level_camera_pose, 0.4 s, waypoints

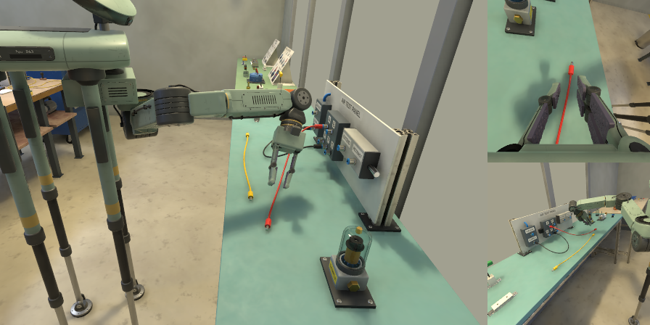R 119 408 728, -20 75 -63, -98 -21 6, 30. Base. Camera 503, 2 44 90, 100 -5 0
R530602432480575437402479506030 B500500500

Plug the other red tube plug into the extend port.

R525605422471575440404478518030
